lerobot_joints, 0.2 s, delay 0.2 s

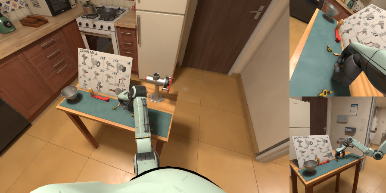R joints -38 22 95 22 -87 -34, 493 438 6, 0 0 -100, 23 97 0, 5, tips 22 38 129, 24 70 130, 8 53 84, -13 49 75. Torso joints 585. Base. Head 31 49. Camera 97 41 739, 56 34 -75, 52 -85 0
{"j1.pos": -37.8, "j2.pos": 22.3, "j3.pos": 94.7, "j4.pos": 22.4, "j5.pos": -86.7, "j6.pos": -34.1, "grip.pos": 4, "thumb_x.pos": 21.8, "thumb_y.pos": 37.6, "thumb_z.pos": 128.6, "index_x.pos": 24.3, "index_y.pos": 69.8, "index_z.pos": 130.5, "middle_x.pos": 8.3, "middle_y.pos": 52.9, "middle_z.pos": 84.3, "ring_x.pos": -13.2, "ring_y.pos": 48.6, "ring_z.pos": 74.7, "t1.pos": 585.3, "forward.pos": 0.0, "left.pos": 0.0, "turn_left.pos": 0.0, "pan.pos": 31.5, "tilt.pos": 48.8}

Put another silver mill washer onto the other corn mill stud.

{"j1.pos": -37.8, "j2.pos": 22.5, "j3.pos": 95.0, "j4.pos": 22.4, "j5.pos": -87.1, "j6.pos": -34.0, "grip.pos": 0, "thumb_x.pos": 22.8, "thumb_y.pos": 43.6, "thumb_z.pos": 126.6, "index_x.pos": 25.2, "index_y.pos": 63.9, "index_z.pos": 127.6, "middle_x.pos": 8.3, "middle_y.pos": 52.9, "middle_z.pos": 78.9, "ring_x.pos": -13.2, "ring_y.pos": 49.6, "ring_z.pos": 70.8, "t1.pos": 585.3, "forward.pos": 0.0, "left.pos": 0.0, "turn_left.pos": 0.0, "pan.pos": 31.3, "tilt.pos": 48.8}
